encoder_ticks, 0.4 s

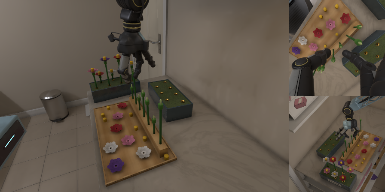R joints -21 21 9 104 4 57 -22, 586 320 229, -8 9 -99, 65 76 2, 29, tips 0 -27 176, 30 125 157, 0 25 178, -30 125 157. Torso joints 440. Camera 543 -266 479, 13 85 -51, 98 -18 -5
1808,2288,2149,3230,2099,2693,1792,29,0,-27,176,30,125,157,0,25,178,-30,125,157,440

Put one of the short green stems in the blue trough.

1807,2340,2138,3239,2122,2613,1847,30,0,-27,176,30,125,158,0,25,178,-30,125,158,440
